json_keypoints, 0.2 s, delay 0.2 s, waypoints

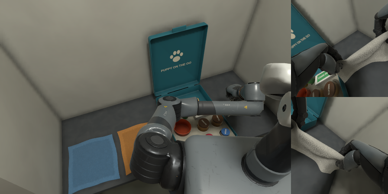R 613 -324 141, 0 0 -100, 92 38 0, 1, tips 17 41 122, 25 59 124, 6 58 123, -14 42 57. L 547 -158 151, 6 -12 -99, -92 -38 0, 0, tips 18 -43 121, 25 -62 124, 6 -58 123, -14 -42 56. Base. Camera -96 179 930, 64 13 -76, 9 -99 -9
{"right": {"points": [613.0, -324.2, 260.8, 603.2, -328.1, 140.8, 622.8, -320.0, 140.8], "thumb": [17.3, 40.8, 122.1], "index": [24.6, 59.4, 124.2], "middle": [5.6, 57.6, 123.0], "ring": [-13.5, 42.5, 56.6]}, "left": {"points": [540.2, -143.5, 269.4, 537.7, -162.2, 150.5, 556.3, -154.5, 150.6], "thumb": [18.0, -43.1, 120.5], "index": [24.8, -61.5, 124.5], "middle": [5.6, -58.0, 123.4], "ring": [-13.5, -42.5, 56.2]}, "base": [0.0, 0.0, 0.000]}

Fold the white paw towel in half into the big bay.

{"right": {"points": [615.6, -316.7, 283.5, 605.5, -320.2, 163.6, 623.8, -312.3, 163.5], "thumb": [19.2, 58.4, 114.8], "index": [23.6, 48.5, 120.1], "middle": [5.6, 50.0, 119.6], "ring": [-13.4, 42.5, 56.5]}, "left": {"points": [542.0, -136.3, 295.8, 537.8, -153.1, 176.7, 556.1, -145.1, 176.6], "thumb": [19.6, -58.5, 113.3], "index": [23.9, -49.2, 120.3], "middle": [5.6, -48.9, 119.0], "ring": [-13.4, -42.5, 56.1]}, "base": [-0.1, 0.0, -0.001]}
